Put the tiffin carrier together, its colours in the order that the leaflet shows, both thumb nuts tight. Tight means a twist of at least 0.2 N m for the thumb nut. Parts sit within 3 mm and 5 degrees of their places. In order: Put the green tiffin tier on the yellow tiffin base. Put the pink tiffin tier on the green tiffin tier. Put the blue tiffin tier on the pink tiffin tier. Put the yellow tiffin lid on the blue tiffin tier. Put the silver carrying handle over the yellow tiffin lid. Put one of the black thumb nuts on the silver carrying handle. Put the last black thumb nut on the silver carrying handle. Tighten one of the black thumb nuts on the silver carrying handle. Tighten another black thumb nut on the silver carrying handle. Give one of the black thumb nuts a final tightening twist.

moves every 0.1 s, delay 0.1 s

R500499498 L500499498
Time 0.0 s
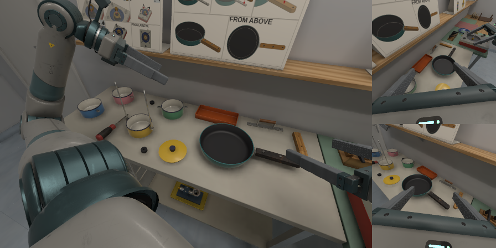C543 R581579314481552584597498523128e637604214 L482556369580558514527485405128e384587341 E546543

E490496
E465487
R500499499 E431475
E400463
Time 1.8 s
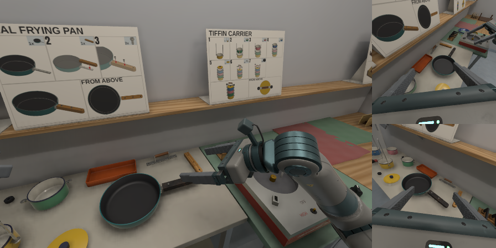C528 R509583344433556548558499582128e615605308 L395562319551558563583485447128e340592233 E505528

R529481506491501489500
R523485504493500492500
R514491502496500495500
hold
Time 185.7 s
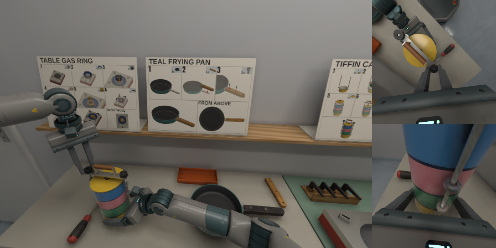C528 R424660356416549524527500596115e560627309 L409606358500600500431500428025e354538293 E505528

L501499499500503500500
L501499499500512500500
L501499498500521500500
L501499498500524500500
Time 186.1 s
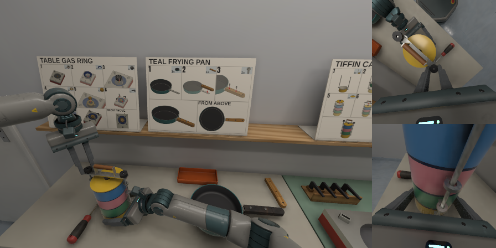C528 R424660356416549524527500596115e560627309 L409606358500600500423500436026e354538293 E505528

L501499498500521500500
L501499499500514500500
L501499499500509500500
hold
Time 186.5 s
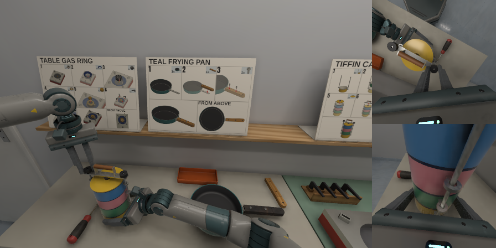C528 R424660356416549524527500596115e560627309 L409606358500600500413500451026e353539293 E505528

hold
hold
R501499499500499499514 L501499498500501501515
L501499498500501501504
hold
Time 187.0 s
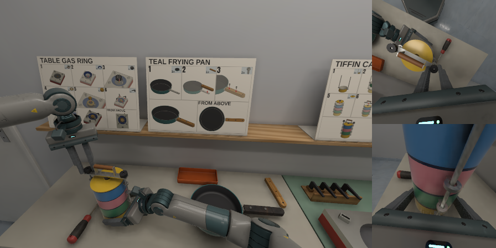C528 R424660356416549524527500596116e560627310 L409606358500600500412500453034e353539293 E505528

R500498498
R502497498 L501496499e502497502
R510492495 L501485499e502492500
R520487493 L501472498e502488499
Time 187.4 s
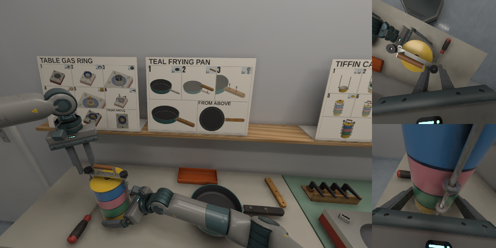C528 R424660356417550523526500596128e561626310 L409606357500600500411500453030e354538293 E505528

R530481491 L501460490e499488494
R535478489 L500454481e496488489
R537476488 L499455470e493488483
R537477488 L498459464
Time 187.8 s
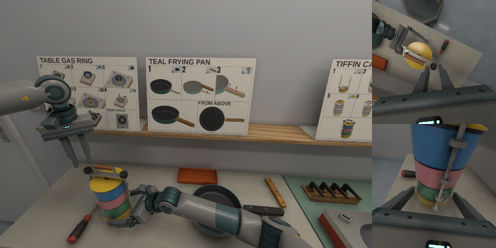C528 R433654354417550523527499596128e569626310 L409595355500600501411500453030e353534291 E505528

R536477489 L498468466
R535479489 L499477474
R529482490 L500487485
R523486493 L501494493
